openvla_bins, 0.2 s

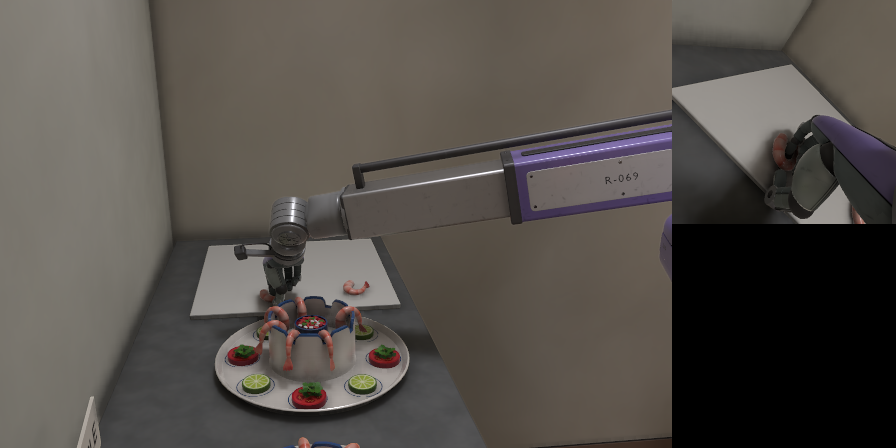R -115 154 1214, 2 95 31, -25 -30 92, 10, tips 18 27 104, 18 68 105, 6 37 87, -9 31 79, -18 32 70. Base. Camera 532, -1 -95 -31

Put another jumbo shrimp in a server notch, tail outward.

128 128 128 128 128 128 25 128 130 128 127 126 128 128 128 128 128 128 128 128 128 128 128 128 128
